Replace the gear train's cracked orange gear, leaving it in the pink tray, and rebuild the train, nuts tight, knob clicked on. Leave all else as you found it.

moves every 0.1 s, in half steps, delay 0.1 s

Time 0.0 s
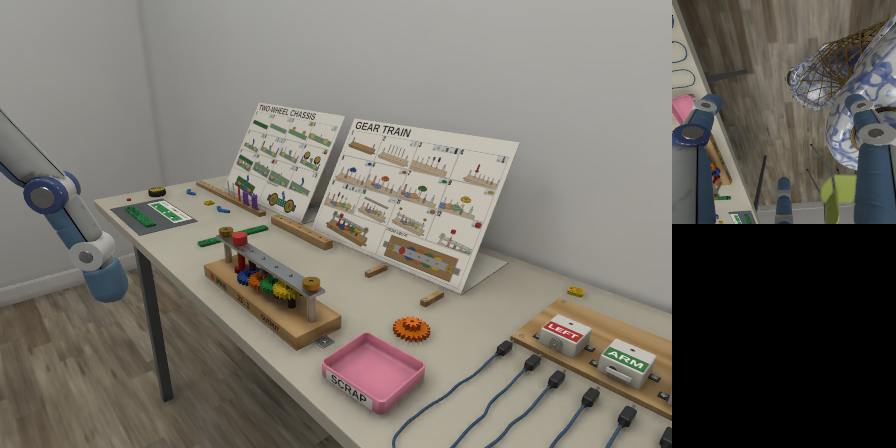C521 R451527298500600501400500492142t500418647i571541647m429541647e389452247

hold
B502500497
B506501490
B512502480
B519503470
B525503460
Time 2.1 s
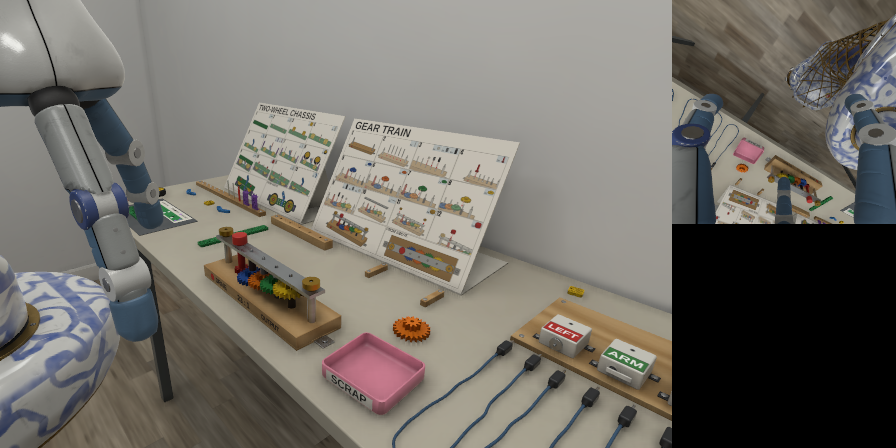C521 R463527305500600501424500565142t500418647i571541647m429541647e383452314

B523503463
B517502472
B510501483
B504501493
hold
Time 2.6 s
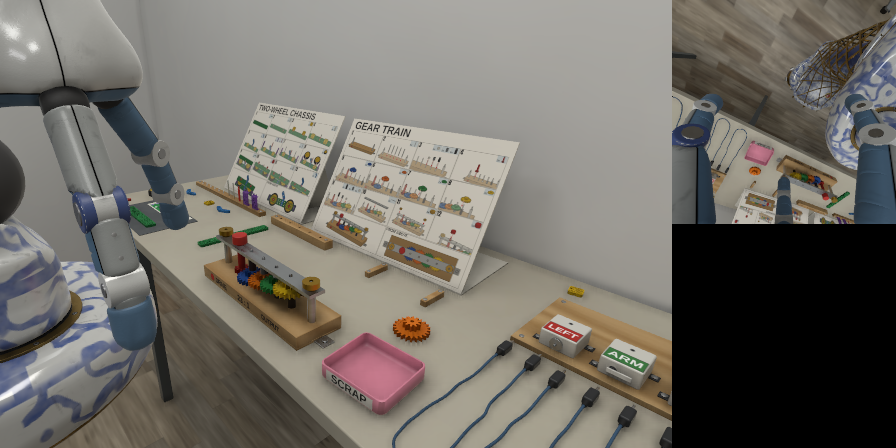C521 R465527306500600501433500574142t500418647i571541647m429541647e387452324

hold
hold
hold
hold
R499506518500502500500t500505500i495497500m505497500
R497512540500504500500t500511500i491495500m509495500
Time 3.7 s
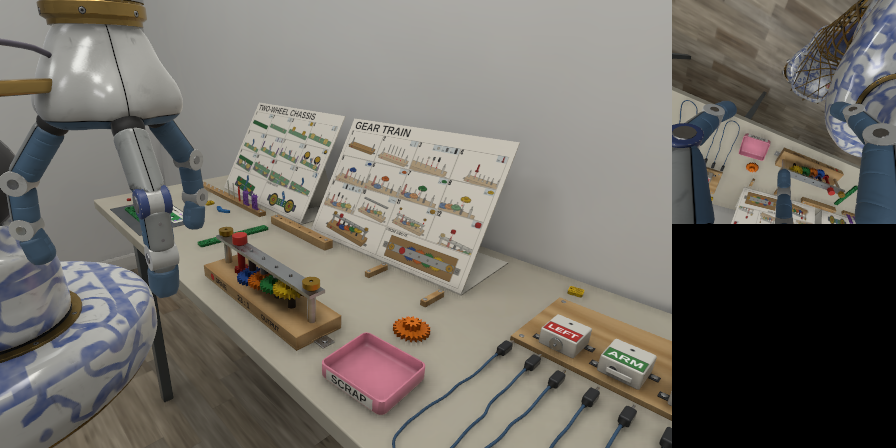C521 R463534327500600500439500580113t500434647i555532647m445532647e385452327

R492532604502512501500t500507500i490494500m510494500
R492530604502512501500t500508500i490494500m510494500
R494530604503512499500t500508500i490494500m510494500
R494530604503512499500t500508500i490494500m510494500
R492530604503512499500t500508500i490494500m510494500
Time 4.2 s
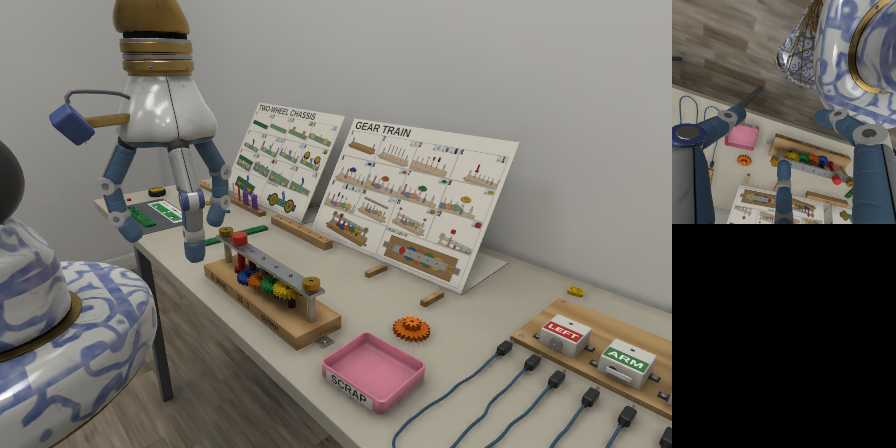C521 R462541352500600499448501586085t500444647i541524647m459524647e389449332

R492530604504512500500t500508500i489494500m511494500
R493530603504512500500t500511500i489494500m511494500
R494530604503512499500t500512500i495497500m505497500
R493530605503512499500t500512500i495497500m505497500
R492530604504510500500t500512500
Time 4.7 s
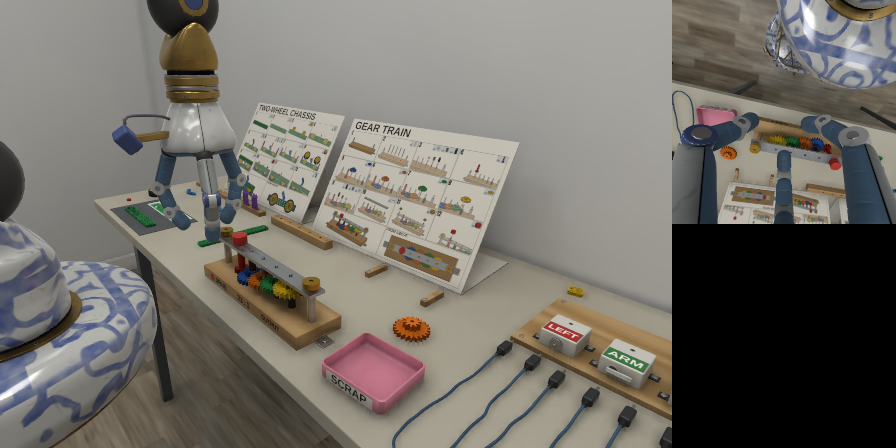C521 R460550383500600499459501591051t500462647i526515647m474515647e401445343

R493530603504510500500t500504499i492496498m507496498
R493530603503512499500t500516494i477487489m523487489
R493530605503512499500t500504500i501500500m499500500
R493532605504512500500t500510497i492495496m508495496
R493532603504512500500t500496503i512507505m489507505
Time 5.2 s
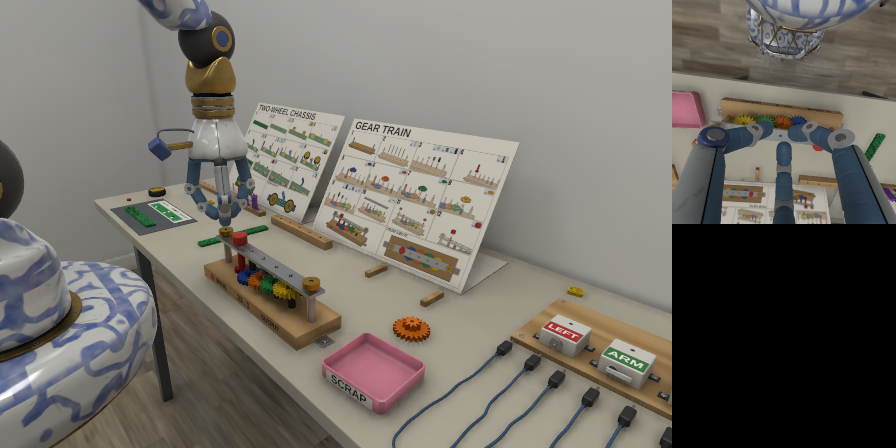C521 R458559411500600499470501595023t500476645i515508643m485508643e415445361

R493528598503512499500m492505503
R494526592503510499500
R495520571503508499500
R497514549
R499506525503502499500
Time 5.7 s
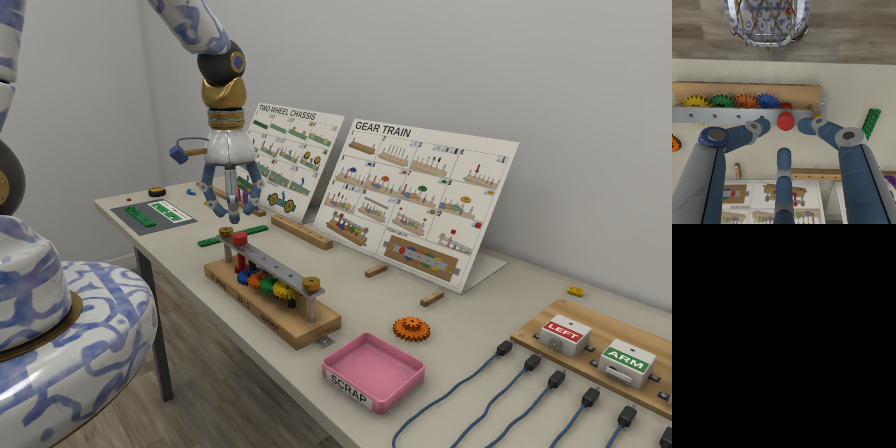C521 R456566433500600500479500598038t500474647i523514647m477513646e423451380

hold
hold
hold
R504514498
R506530494500502500500
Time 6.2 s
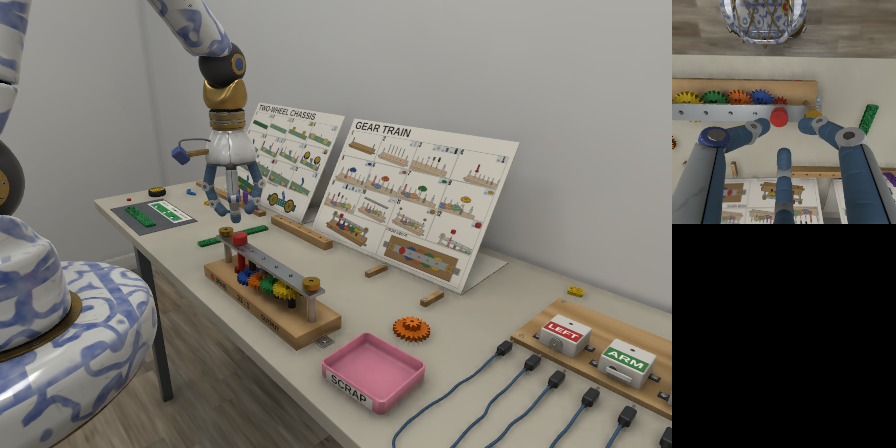C521 R456566435501600501479499598038t500473647i523514647m477514646e424451382

R507540492
R506542494500502500500
R504534498
R500522500
R500510500
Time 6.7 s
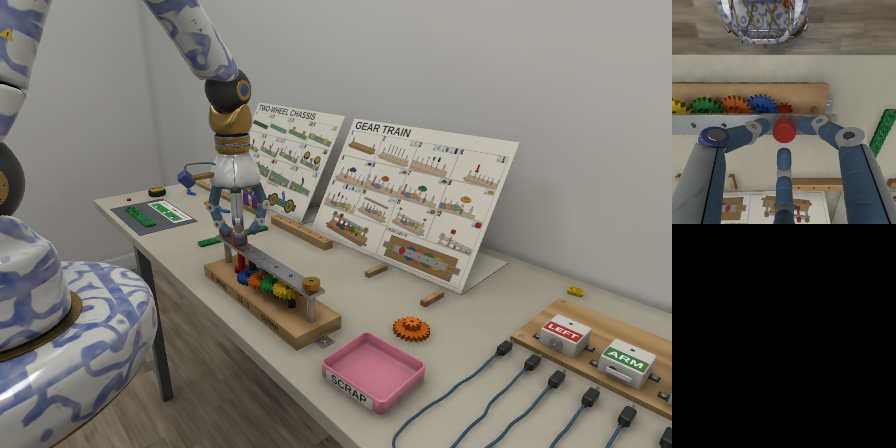C521 R458576434500600500481500598038t500473647i523514647m477514646e428454387

hold
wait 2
Rt500506500i495497500m504497500
Rt500512500i490494500m509494500
Rt500511500i489494500m510494500
Rt500509496i487493494m512493495
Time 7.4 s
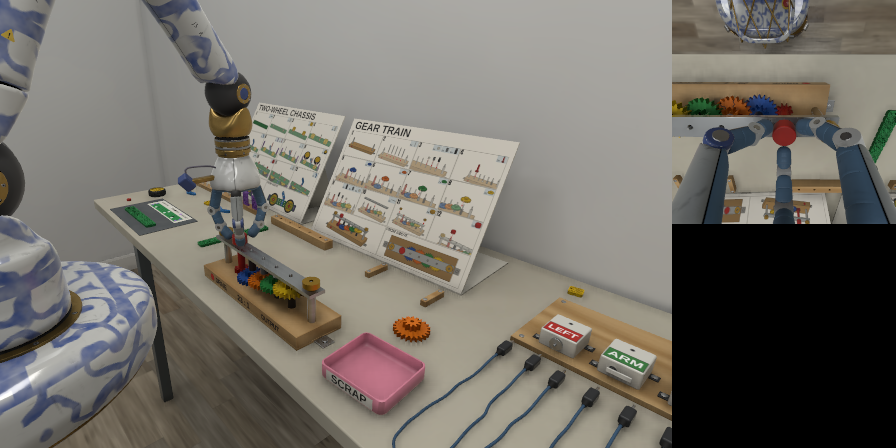C521 R458577434501600500481500598028t500479647i519511647m480511647e428455387

Rt500522485i471483478m527485480
R500502500t500530479i464478467m535480469
R500492500t500525484i469481475m530484477
R500476500t500525485i468481475m530484477
R500464500i468480475
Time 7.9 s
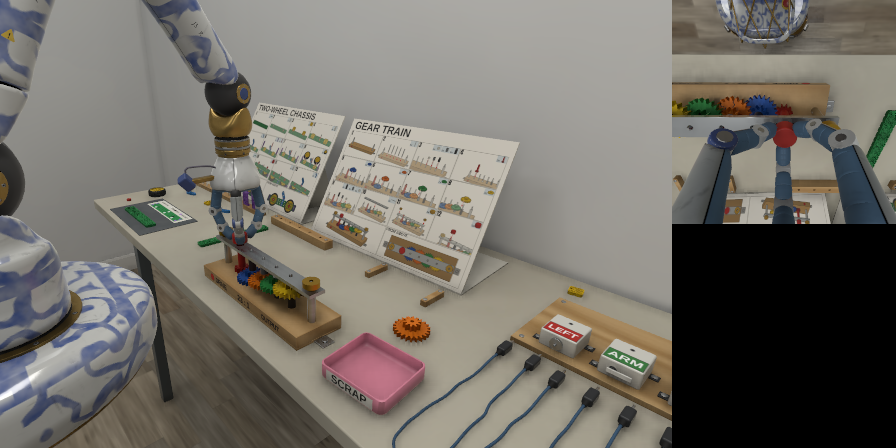C521 R458577434501600500481500598021t500482645i517510646m484508645e428455387

R500460500i468480474
R501464498
R501474498
R500482500t500529482i464478469m534482472
R499484502t500525485i468480474m530484477
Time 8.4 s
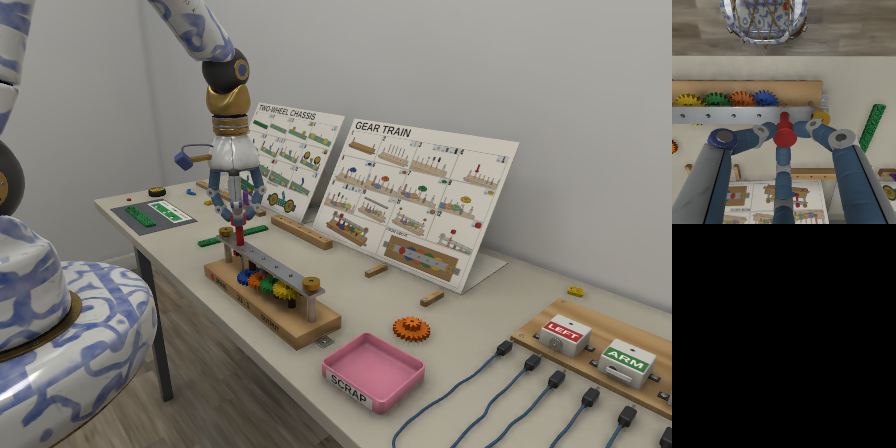C521 R458568434501600501481499598021t500482645i517510646m484508645e425452382

R500482500t500527483i466479471m532483474
R500484500t500525485i468480474m530484477
R500488500
Ri468479474
hold
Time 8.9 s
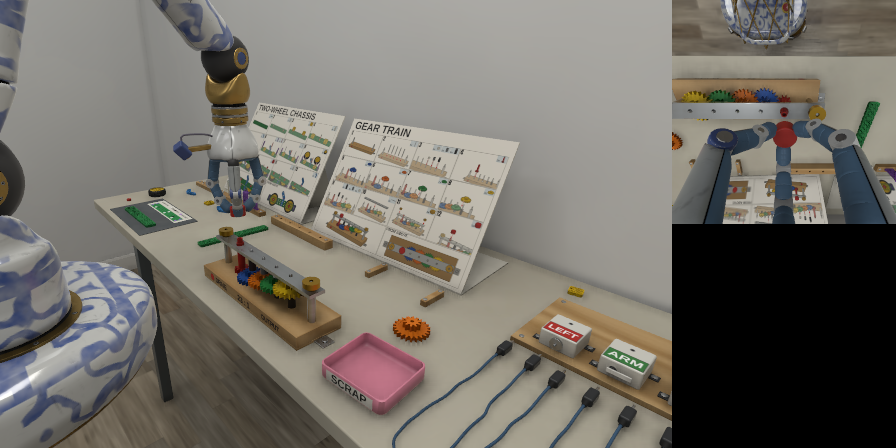C521 R458564434501600501481500598021t500482645i517510646m484508645e424451380

hold
R515500514500522500500t500523487i470481477m528486480
R532500528500548500500t500518491i476484484m522490486
R550500546500572500500t500515492i479486486m519491488
R562502553500590500500t500515493i480486487m518491489
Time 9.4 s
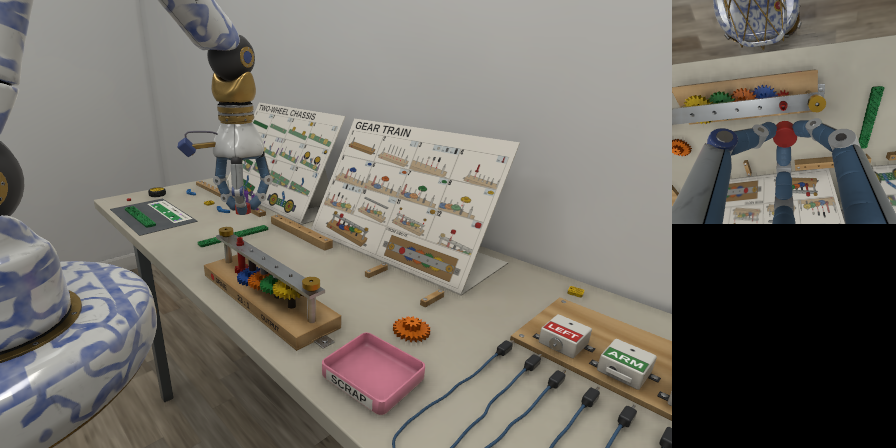C521 R461563437500600500498500600021t500482645i517510646m485509645e425452383

R562520553503596499500t500514493m517491490
R553544548503598499500t500513494i480488488m516492491
R540566535501600498500t500512494i482489489m514493492
R528582524501600498500t500511495i483490490m512493493
R515588514501602498500i484490491m512494494
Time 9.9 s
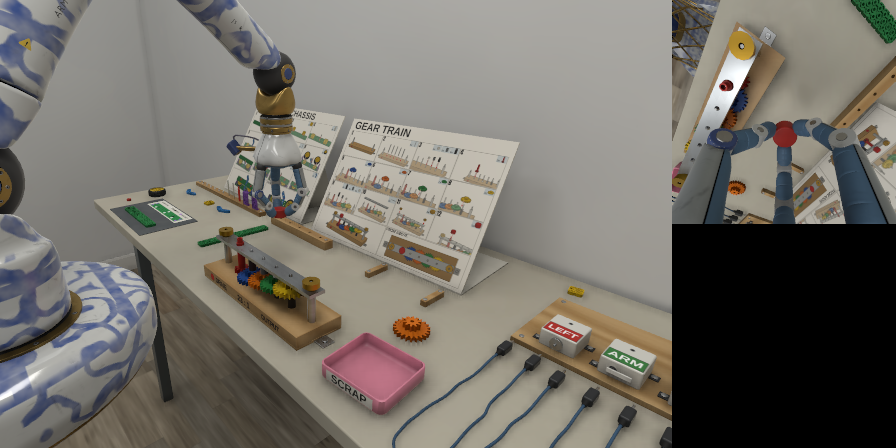C521 R476572450500600500577500564022t500482646i518509646m485509645e432463400

R508590507501600498500t500510496m511494495
R503584502501584498500i485491492e497548549
R502572501503562499500m511494495e497542540
R500550500503534499500i486491492m510495495e502528524
R499530497
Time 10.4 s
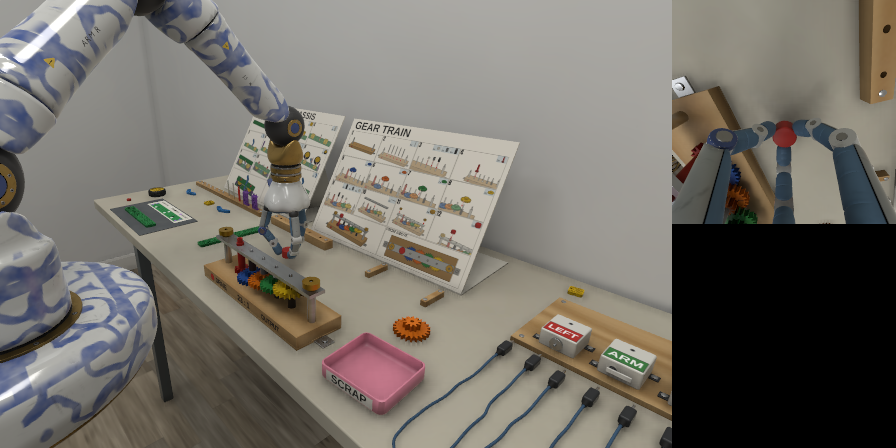C521 R478595452500600500599500487023t500481646i518509646m484509645e433477414

R499514497t500508497i488493494m508496496
Rt500506497i490494495m506497497
Rt501507497i490493495
Rt501508497i488492494m508496497
Rt500506497i491494495m507497497
Rt500502499i497498499m502499499
R500500500t500499500i501500500m499500500
Rt500499500i501501500m499501500
Rt500498500i501501500m498501500
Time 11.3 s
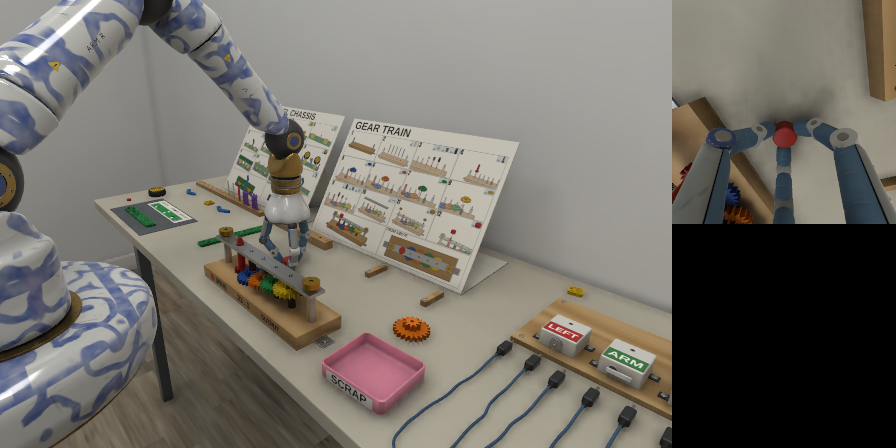C521 R478599452500600501598500482026t500480646i519510647m483510646e434479415

R500498500t500498500i502501500m498501500
R500494500t500494500i505503500m495503500
R500478500t500493500i505503500m494503501
R498458499500508500500m495503501
R497436498500544500500
R494422499498582499500
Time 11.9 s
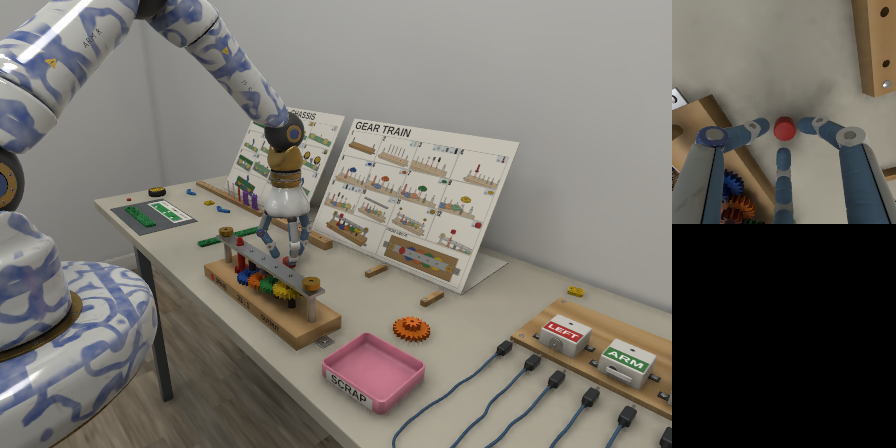C521 R478594452500600501598500480040t500472646i524514647m477513646e432476414

R483420497498600499500m499501500
R472426493500604500500
R454440487500604500500
R438458482500604500500
R426478480500604500500
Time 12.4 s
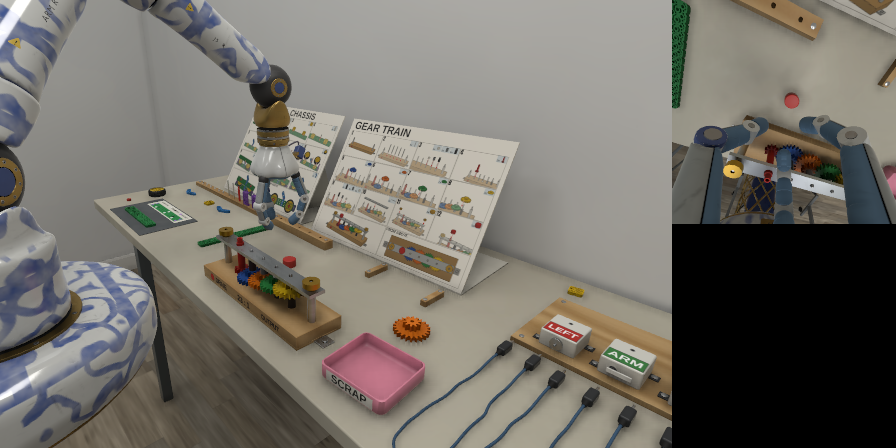C521 R472574450500600501546501411042t500471646i525514647m475514646e417467409

R422494479499604502500
R426502480499598502500
R434506482497588501500
R456514488497564501500
R478524494499536502500
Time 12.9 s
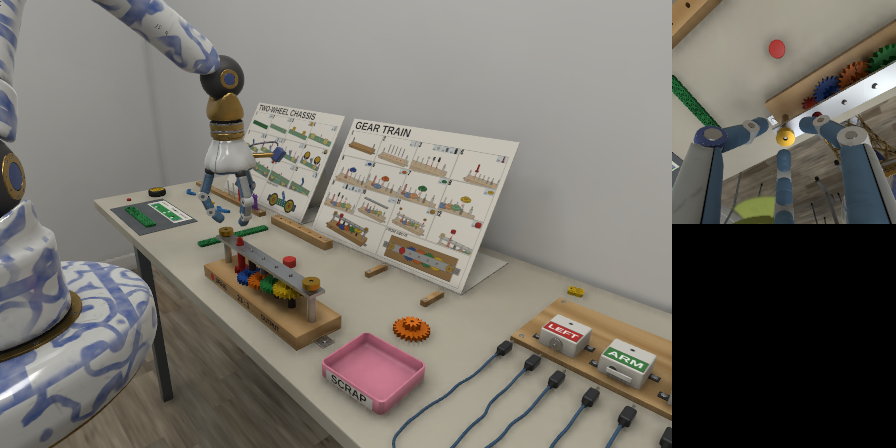C521 R452572445501600501456501410042t500471646i525514647m475515646e399462404

R494526499500516500500
R498524499
R500514500
hold
R501500498
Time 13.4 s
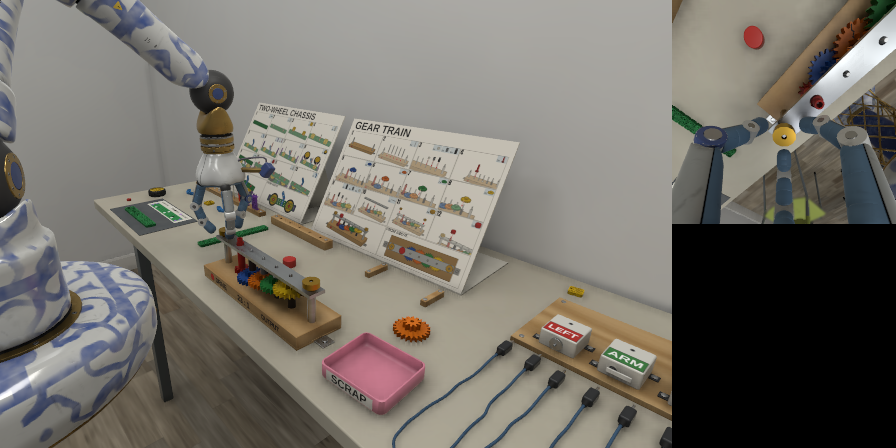C521 R449578444501600501442501419042t500471646i525514647m475515646e397465407

hold
R500500500t500502500i497499500m502499500
R497502501t500507500i493496500m507496500
R497504501t500511500i490494500m510494500
Rt500506501i496498500m505497500
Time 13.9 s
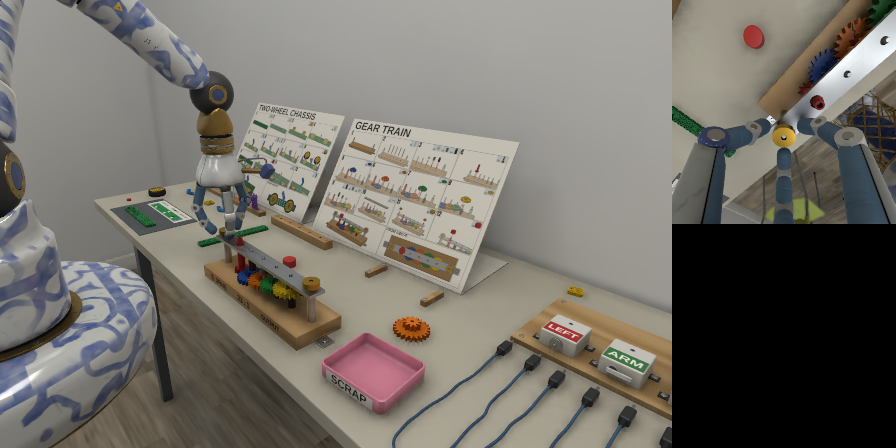C521 R449578444501600501442501419033t500476646i521512647m479512647e397465407

Rt500503499i494497498m505497498
Rt500506497i490494495m510494495
Rt500510495i486492493m514492493
hold
R500498500500492500500i488493494m512493494
R500498500500454500500
R500500500500412500500
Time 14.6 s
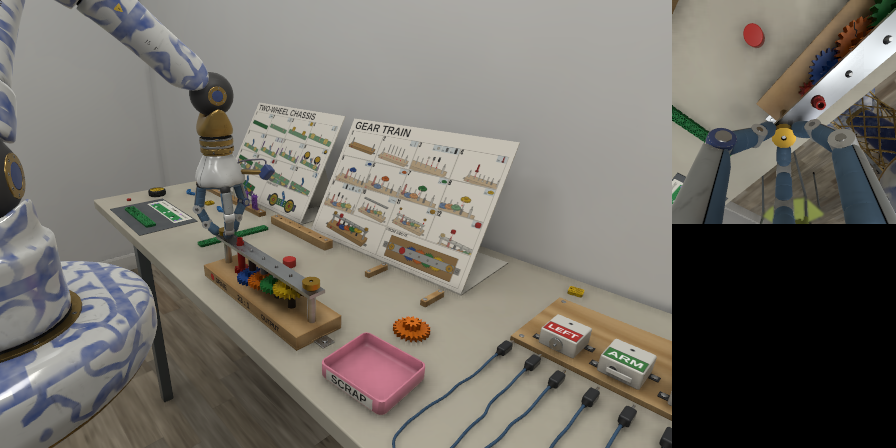C521 R449579444501600501444501417022t500481646i516509646m483509646e397465407

R500498500499394502500t500507497i490493495m511495495
R500498500499390502500t500508497i489492494m513494494
R500500500500390500500
R500498500500390500500e524490486
R500498500500390500500t500508496
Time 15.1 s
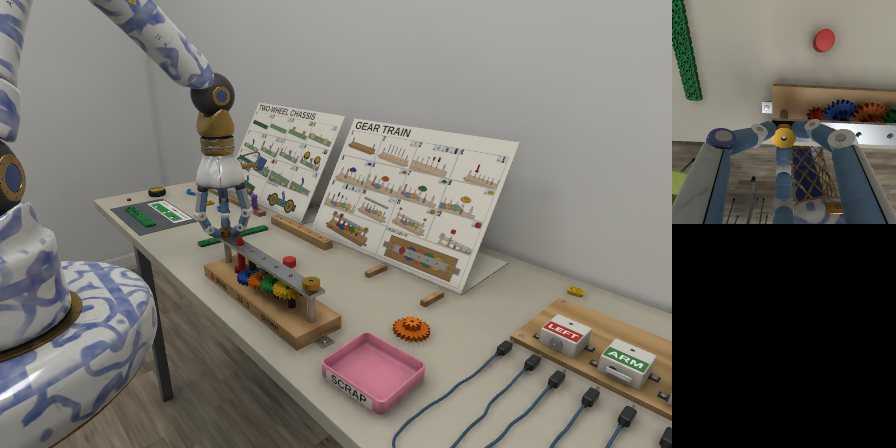C521 R449579444500600500524500403022t500481646i516509646m483509646e406461403

R500500500500390500500
R500500500500390500500
R500500500500390500500
R498500499499390502500
R498500499499390502500
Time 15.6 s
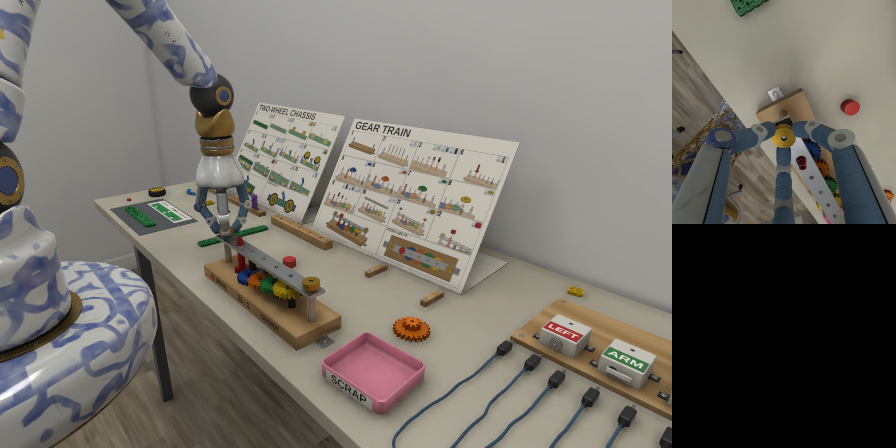C521 R449579444501600501598499482022t500481645i516509646m483509646e413458399

R500500500500390500500
R498498499500392500500
R498500499500392500500
R500500500500390500500
R498500499498390499500
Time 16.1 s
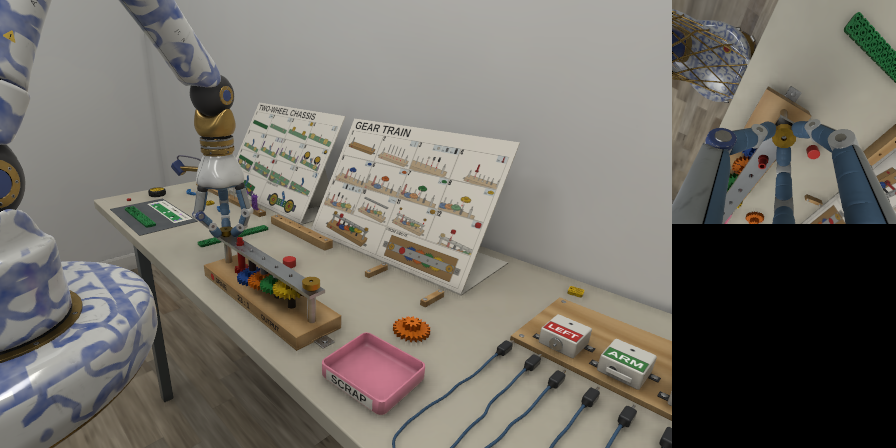C521 R449579444501600501565499576022t500481645i516510646m483509646e420457395

R498500499497390501500
R498500499499390502500
R498500499500390500500i490491494e518500492
R498498499500390500500
R498500499500390500500
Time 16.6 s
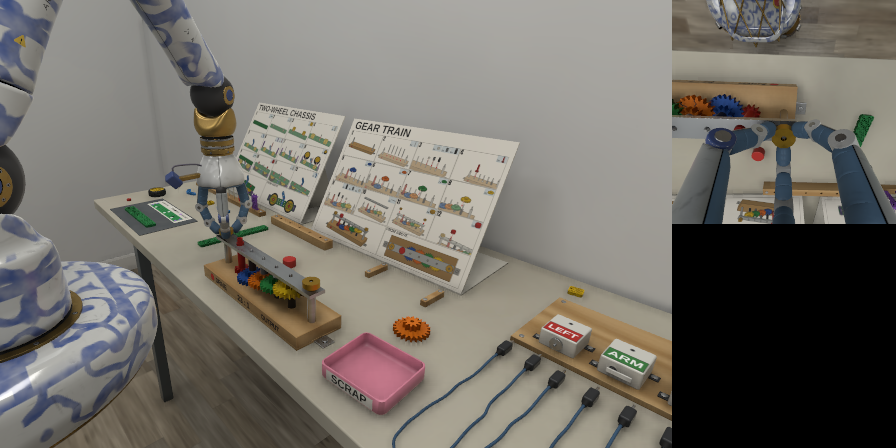C521 R449579444501600501467499594022t500481645i516509646m483509646e427457393

R501500498500390500500
R498498499500390500500
R500500500498392499500
R500500500498390499500
R500498500500390500500
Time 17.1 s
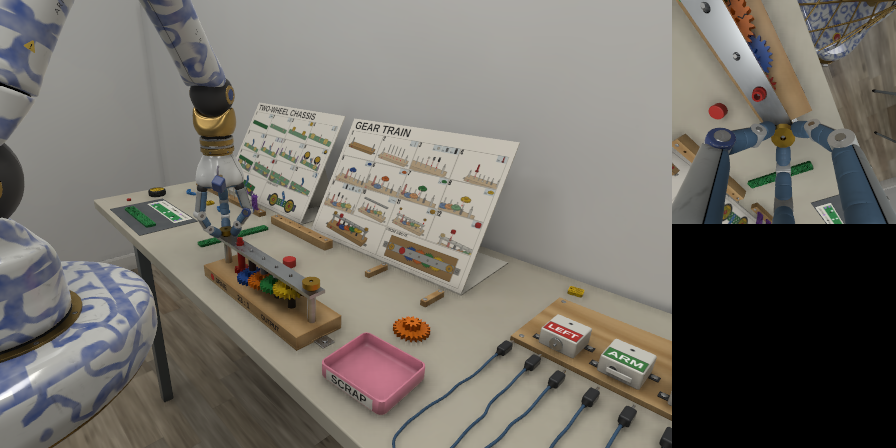C521 R449579444500600501404500529022t500480645i516508646m483509646e433458390

R501498498500390500500m512496494
R500500500500390500500e522504490
R500500500500390500500
R500498500500390500500
R500498500500398500500e541512482
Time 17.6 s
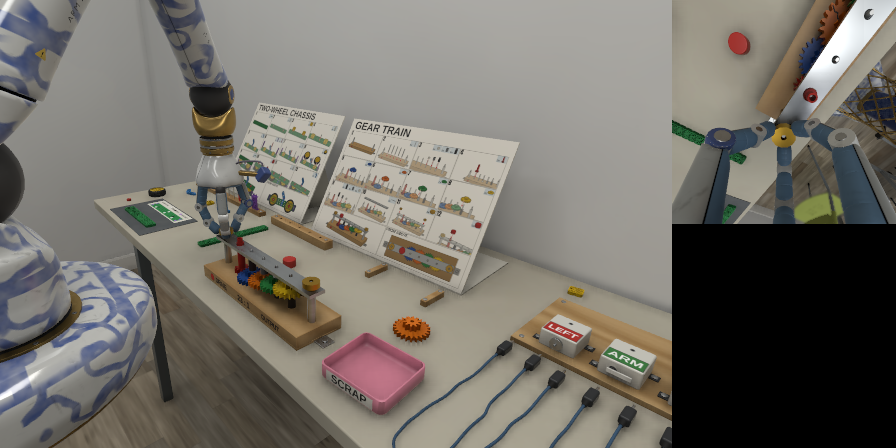C521 R449579444501600500434501425022t500481645i517508646m484510646e440459387

R500498500502438501500
R500498500502478501500m511494495
hold
Rt500507497i490494495m509494495
Rt500504498i494496497m505497497
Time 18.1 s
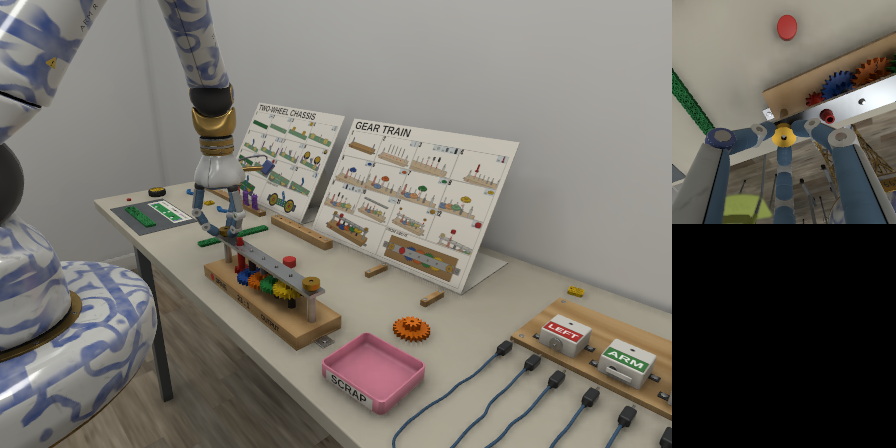C521 R449579444500600501478501402022t500481645i517508646m484510646e446461384

R499498502500502500500t500501499i498499499m502499499
R500496500500504500500t500499500i501500500m500501500e508504495
R500496500500518500500t500499500i501500500m499501500e510504494
R500496500500536500500t500498500i501500500m498501500
R500498500500566500500
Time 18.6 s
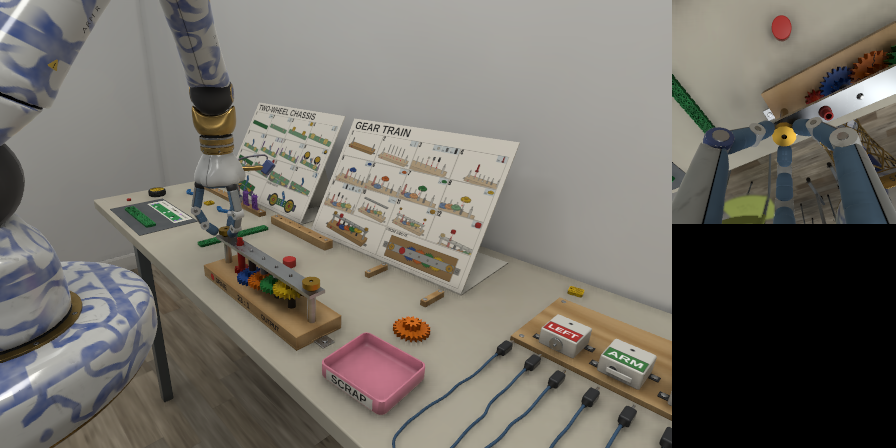C521 R449578444500600501468501405026t500479646i519509646m483511646e447461384

R500500500500592500500t500499500
R500500500499604502500i500501499
R500500500500606500500t500501500
R500500500500608500500t500500501i501501500m499501500
R500500500500608500500t500499500i501502500m498501500
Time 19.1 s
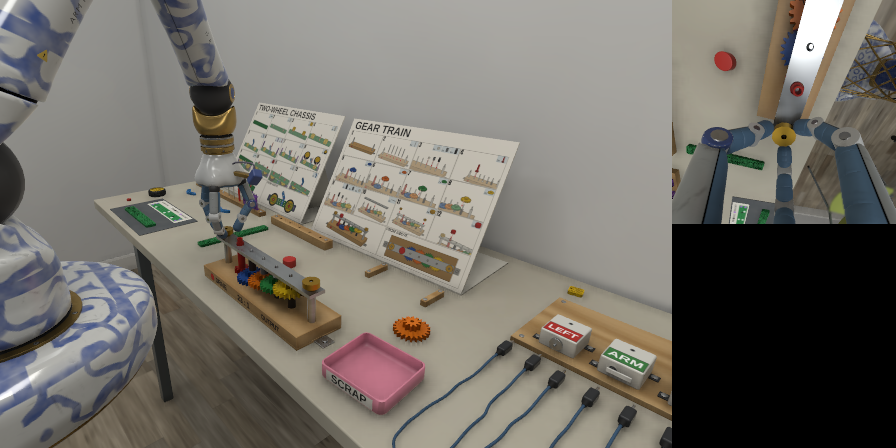C521 R449578444501600501406501465028t500478646i520510646m482511646e441459386

R501500498500608500500t500499500
R500500500500608500500t500499500i501501500
R500500500500608500500t500499501i501501501
R500500500499606502500m499500501
R500500500499606502500
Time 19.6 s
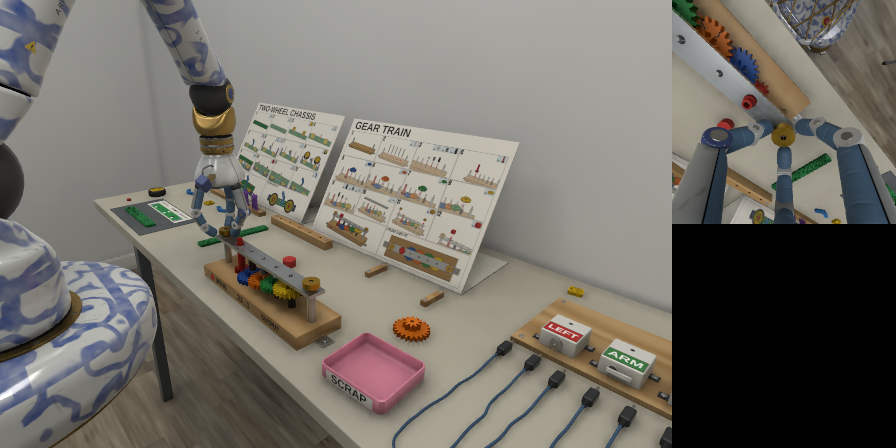C521 R449578444501600501416500554032t500477646i521512646m480512646e434457389

R500500500500606500500t500499500
R500500500500608500500
R501500498500608500500
R501498498500606500500
R500498500500608500500
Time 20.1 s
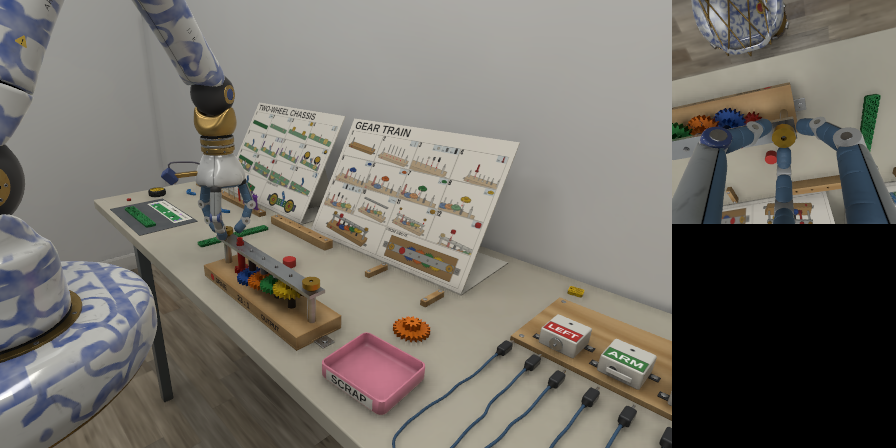C521 R449578444500600501512499599034t500475647i521512647m479512647e428457392

R500500500500608500500
R500502500500608500500
R500500500500606500500
R500498500500606500500
R500500500500608500500
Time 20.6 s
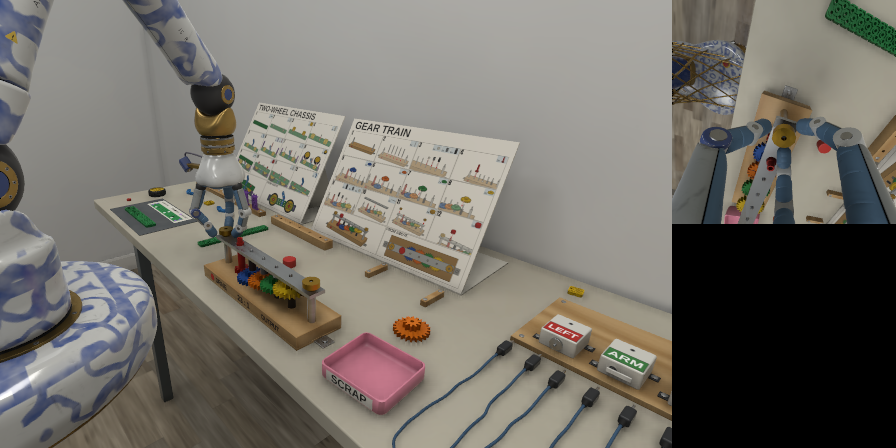C521 R449578444500600501591500542034t500475647i521512647m479512647e421457395

R501500498500608500500
R501500498501606498500
R498500499501606498500
R498500499500606500500
R500500500500608500500
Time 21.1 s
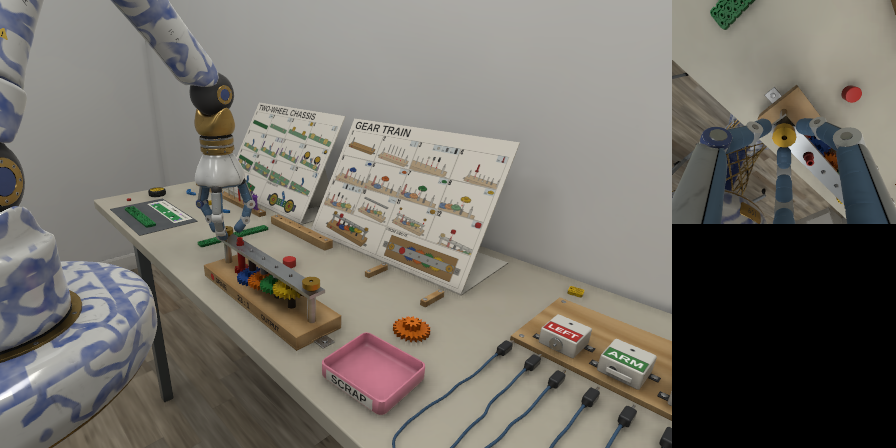C521 R449578444500600501583500444034t500475647i521512647m479512647e415458398

R502500501500608500500
R500500500500606500500
R500500500500606500500e461512519
R500500500501608498500
R500500500501608498500
